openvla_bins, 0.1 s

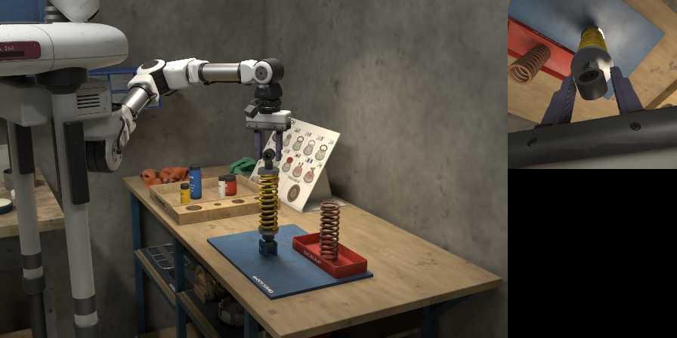R 40 -36 1607, 1 96 27, -94 -8 34, 43. Camera 675, 0 -97 -26

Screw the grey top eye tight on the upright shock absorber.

128 128 128 128 127 128 46
